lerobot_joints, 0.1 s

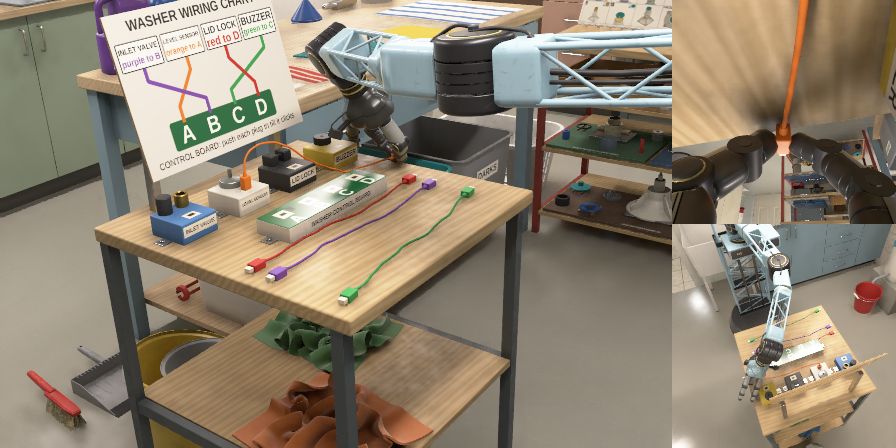R joints -13 95 -87 46 61 78 -5, 909 -285 27, -18 -48 -86, 92 -39 2, 8, tips 0 -18 176, 30 112 167, 0 14 178, -30 114 165. Torso joints 575. Base. Camera 40 1140 619, 53 -74 -41, -82 -57 -5
{"j1.pos": -12.7, "j2.pos": 95.3, "j3.pos": -86.5, "j4.pos": 46.3, "j5.pos": 60.7, "j6.pos": 78.0, "j7.pos": -5.5, "grip.pos": 5, "thumb_x.pos": 0.0, "thumb_y.pos": -17.5, "thumb_z.pos": 175.5, "index_x.pos": 30.3, "index_y.pos": 112.4, "index_z.pos": 167.1, "middle_x.pos": 0.0, "middle_y.pos": 14.0, "middle_z.pos": 177.6, "ring_x.pos": -30.3, "ring_y.pos": 114.3, "ring_z.pos": 165.2, "t1.pos": 574.5, "forward.pos": 0.0, "left.pos": 0.0, "turn_left.pos": 0.0}

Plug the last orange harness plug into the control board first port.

{"j1.pos": -13.2, "j2.pos": 95.0, "j3.pos": -87.7, "j4.pos": 46.8, "j5.pos": 61.5, "j6.pos": 78.8, "j7.pos": -6.1, "grip.pos": 0, "thumb_x.pos": 0.0, "thumb_y.pos": -13.5, "thumb_z.pos": 174.5, "index_x.pos": 30.3, "index_y.pos": 107.1, "index_z.pos": 170.9, "middle_x.pos": 0.0, "middle_y.pos": 8.5, "middle_z.pos": 176.1, "ring_x.pos": -30.3, "ring_y.pos": 106.2, "ring_z.pos": 170.2, "t1.pos": 574.2, "forward.pos": 0.0, "left.pos": 0.0, "turn_left.pos": 0.0}
